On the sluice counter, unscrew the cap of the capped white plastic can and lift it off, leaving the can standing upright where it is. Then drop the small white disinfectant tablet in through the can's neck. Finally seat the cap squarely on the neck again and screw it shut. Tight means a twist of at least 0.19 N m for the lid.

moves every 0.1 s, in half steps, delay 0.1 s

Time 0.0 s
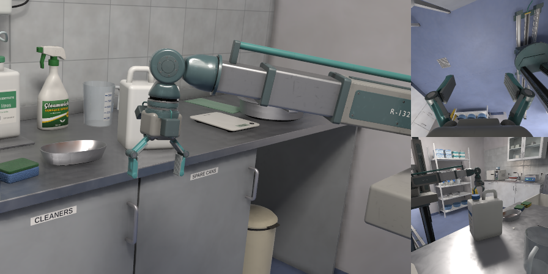C516 R486601520498599489583508555096e512547530

hold
R499496513
R497488533503500501500
R496476564506498506500
R494464594508496512496
R493454621510494520500
R491448640513492527495
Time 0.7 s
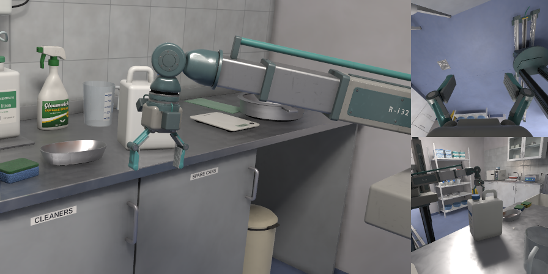C516 R485597531494599492582509556092e514543539

R489446648516492532500
R488446651518490536496
R489446652520490535500
R489448652520488530496
R490448654520488523500
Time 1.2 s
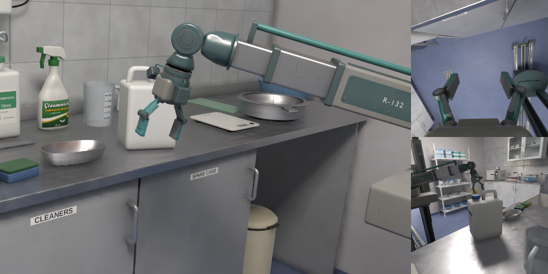C516 R483586561472596501575521563082e524536560

R489448652519486514496
R490448654517486508500
R490448654516486502496
R492448653515486497500
R492450653516486495496
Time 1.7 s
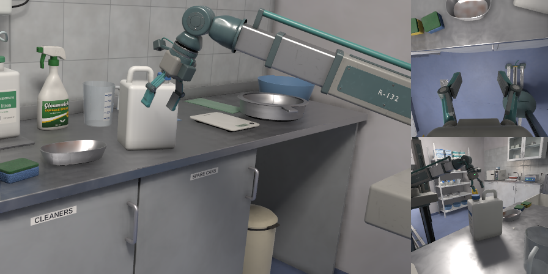C516 R480574596464593509566518573071e524528584

R492450653512486490500
R492452653506486484496
R492454653499486477500
R494454652495486470500
R494454652491486468500
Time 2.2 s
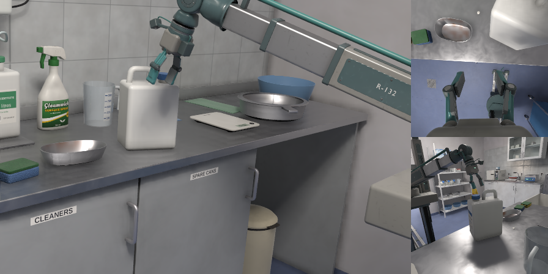C516 R479565624472596510560509580063e515517612

R495454651489486464500
R494458649488486467500
R494462642490488470500
R496470626492492477500
R496476608496494483500
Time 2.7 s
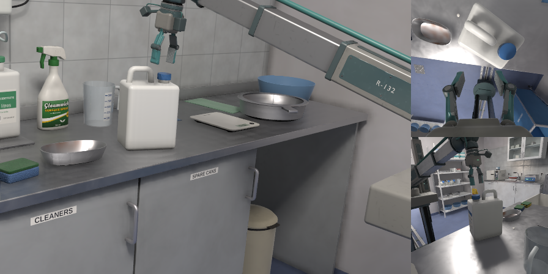C516 R477556657495600500552502585063e500506644

R497484583
R498492559
R498496534
R499498517
hold
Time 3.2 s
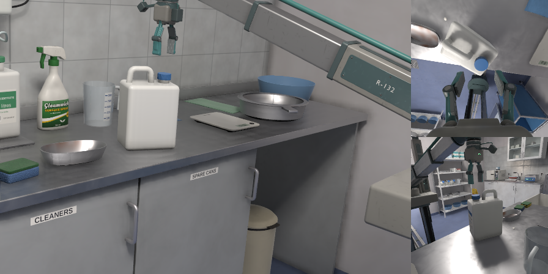C516 R477554669500600500551500586063e497504655

hold
hold
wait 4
R503524498499494498492
R507548496501490497489
R508574495501488497500
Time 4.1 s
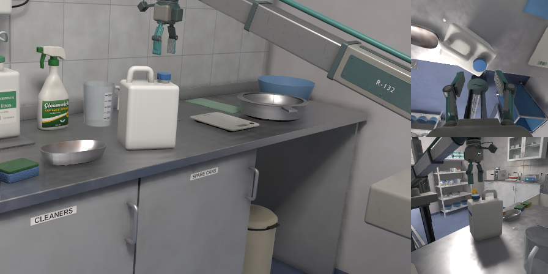C516 R477555669500600500550500587061e497507655

R508582495500490500500
R505572497500494500500
R503554498
R500534500
R500518500500500500481
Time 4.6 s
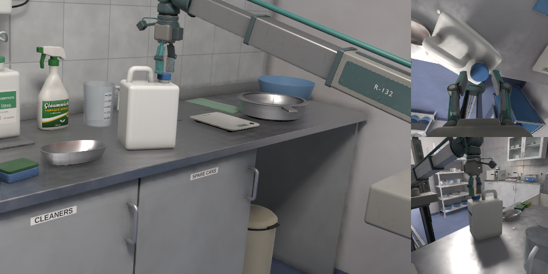C516 R478569668501600500545500589052e498519654

R500508500
R500504500
hold
R500502500
R500504500
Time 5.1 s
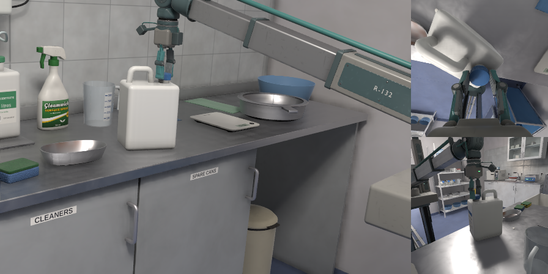C516 R478571668501600500545500589041e498520654

R500506500500494500500
R500506500500462500500
R500504500500424500500
R500504500500386500500
R500504500499366498500
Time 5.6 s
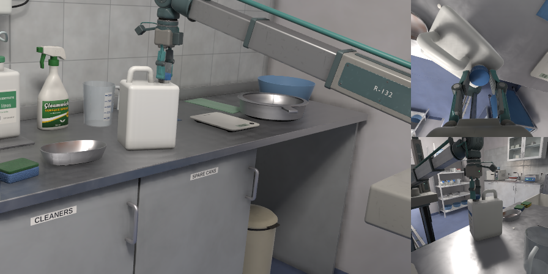C516 R478571668500600500524500597040e498520654

R500502500499356498500
R500502500499354498500
R500502500497358499500
R500502500497364499500
R500502500499384498500
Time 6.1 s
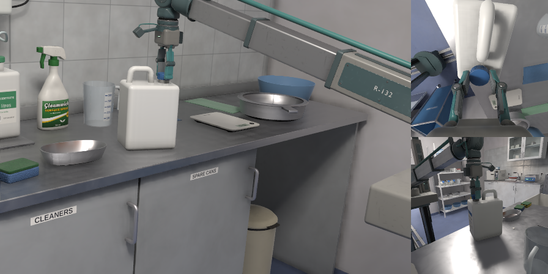C516 R478571668500600500433500574040e498519654

R500500500499406498500
R500500500499436498500
R500502500499458498510
R500502500499482498509
R500502500499504498500
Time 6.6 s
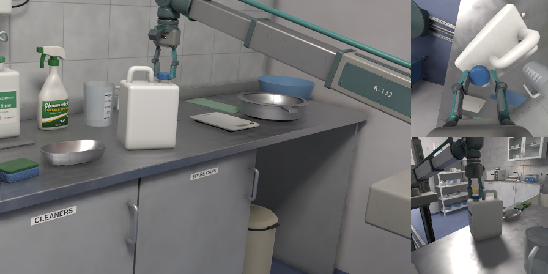C516 R478571668500600500404500527046e498519654

R500500500499540498500
R500498500500576500500
R500500500500608500500
R500500500500626500500
R500500500500636500500
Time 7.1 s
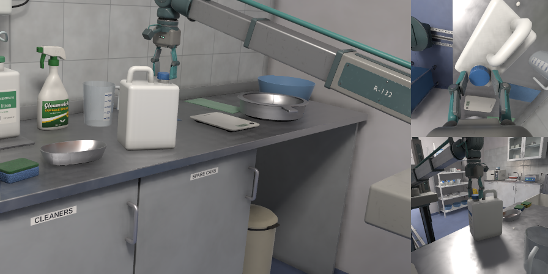C516 R478571668500600500424500564049e498519654

R500500500500638500500
R500500500502636499500
R500500500502630499500
R500500500502612499500
R500500500500588500500
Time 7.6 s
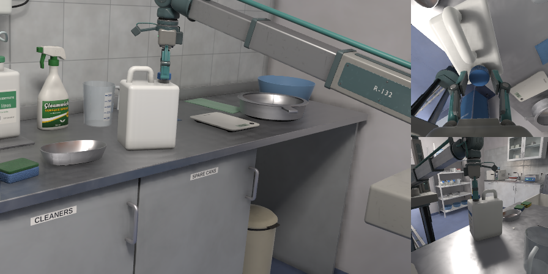C516 R478571668501600500507500600049e498519654

R500500500500560500500
R500500500500538500484
R500500500500524500500
R500500500500514500500
hold
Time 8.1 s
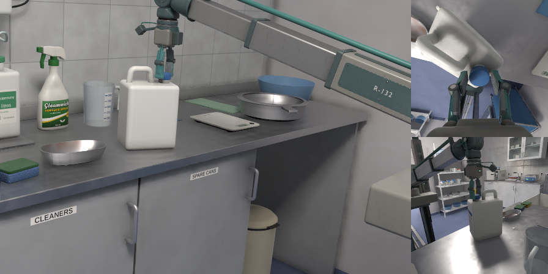C516 R478571668501600500543500590045e498519654

hold
hold
R500500500500500500492
hold
hold
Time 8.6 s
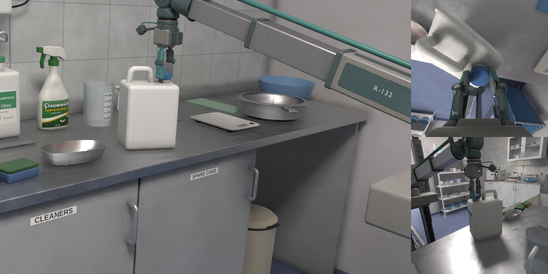C516 R478571668501600500545500589040e498519654

R500500500500464500500
R500500500500424500500
R500500500500386500500
R500500500500368500500
R500500500498360501500
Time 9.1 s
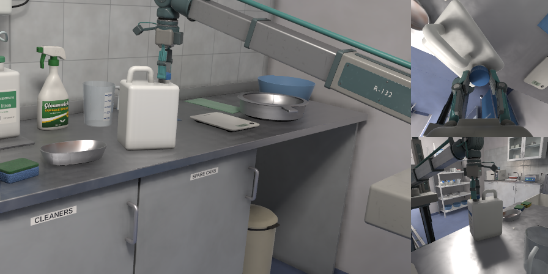C516 R478570668501600500495500600040e498519654

R500500500498356501500
R500500500498358501500
R500500500497366499500
R500500500499386498500
R500500500499408498500
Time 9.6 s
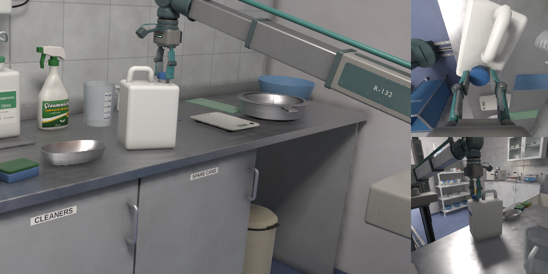C516 R478570668500600500420500560040e498519654

R500500500499436498500
R500500500499460498510
R500500500499482498509
R500500500499504498500
R500500500500542500500
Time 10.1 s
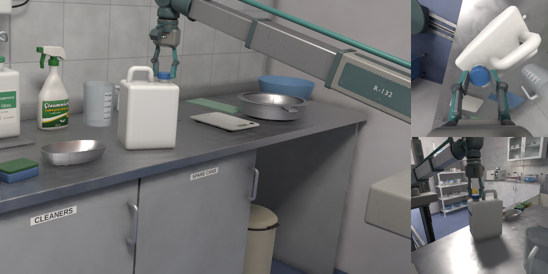C516 R478570668500600500404500527050e498519654

R500500500500578500500
R500500500500610500500
R500500500500628500500
R500500500500638500500
R500500500500640500500
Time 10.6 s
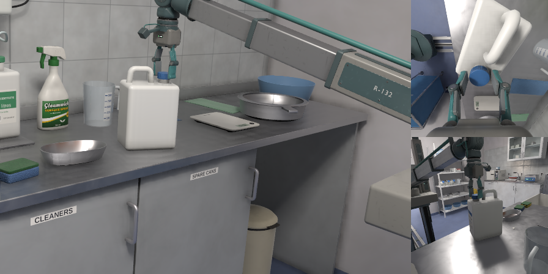C516 R478570668501600500438500578049e498519654

R500500500500638500500
R500500500500632500500
R500500500500614500500
R500500500502590499500
R500500500502562499500
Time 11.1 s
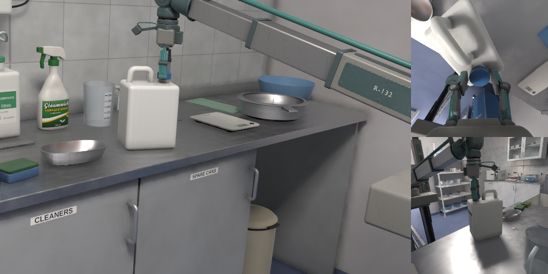C516 R478570668501600500529500596049e498519654

R500500500500538500484
R500500500500516500500
R500500500500496500500
R500500500500458500500
R500500500500422500500
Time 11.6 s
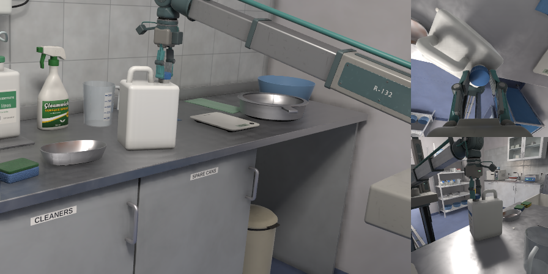C516 R478570668501600500539500592040e498519654

R500500500500390500500
R500500500500372500500
R500500500498362501504
R500500500498358501500
R500498500497360499500
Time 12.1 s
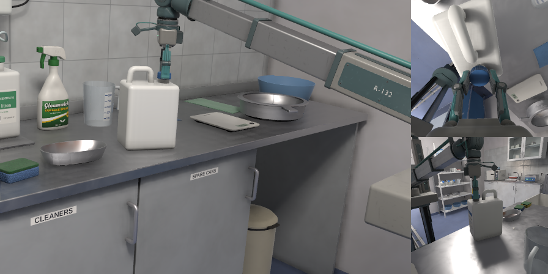C516 R478570668500600500455500589040e498519654

R500498500499368498500
R500496500499382498500
R500496500499400498500
R500496500500434500500
hold
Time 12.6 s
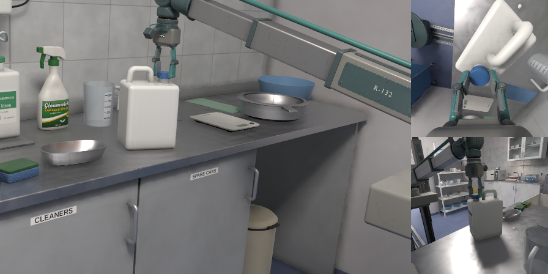C516 R478570668501600500406501535040e498519654

R500500500500488500500
R500500500
hold
hold
R500482500
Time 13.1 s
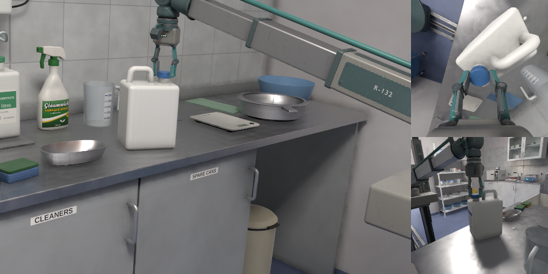C516 R478570668501600500403501526040e498518654

R503466501
R513450506500506500500
R528450513500514500500
R555476526500532500500
R577508538500550500500
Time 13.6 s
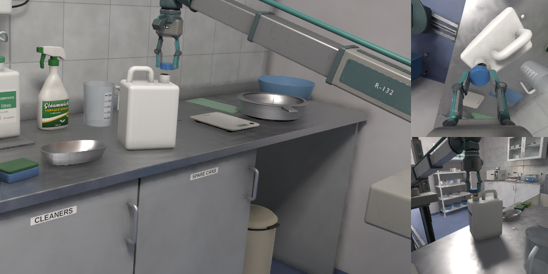C516 R482562670501600500405501533040e501512656

R592552543500574500500
R593584544500592500500
R583610539500606500500
R571626532500612500500
R557636525502616499500
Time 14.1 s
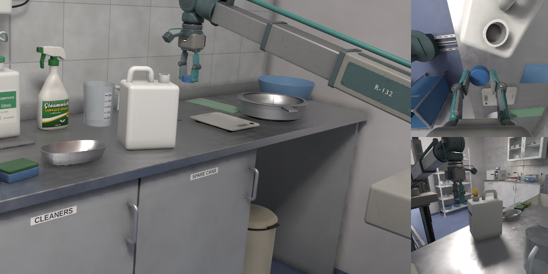C516 R501581679501600499450501586040e518526663

R547642522502614499500
R534644516502606499500
R528642513503592501500
R518632510501570502500
R512616504500548500500
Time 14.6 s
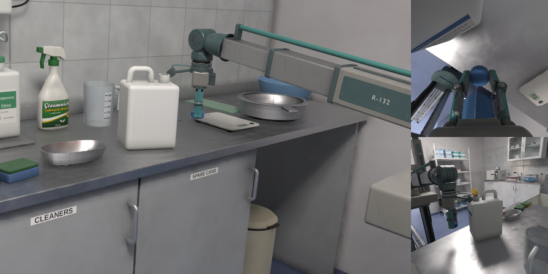C516 R507609682501600500513500599040e525552665

R506594501500526500500
R503574501
R503554501
R500536500500500500514
R500520500
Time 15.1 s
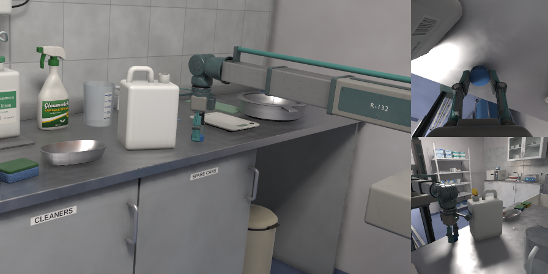C516 R508622682501600500521500598040e526565665

hold
hold
hold
hold
R501478502
R499454506
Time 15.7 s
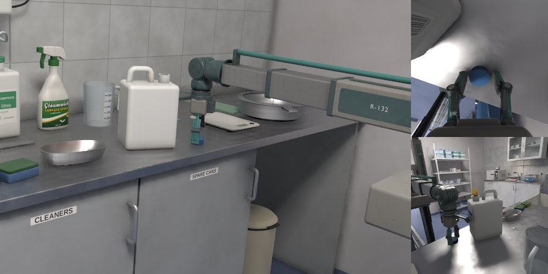C516 R508623682501600500521500598054e526566665

R496418517504502502500
R490392525506504506500
R482370531513508513500
R469358530518510520500
R454354521522514526500
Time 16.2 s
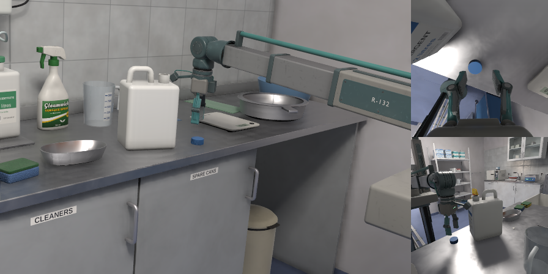C516 R504598687493600507525495597054e526547667

R438354511524516530500
R422360501525518531500
R410370490525518531500
R395382478520520530500
R384398465515520526496
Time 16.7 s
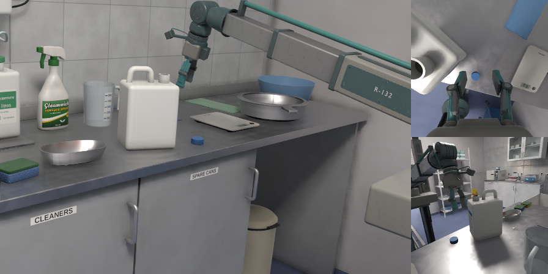C516 R490573687476594524538487591054e522525658

R374416453509520521500
R368436443503520515492
R363460436498522511500
R362484430494522509496
R364512426494522506500
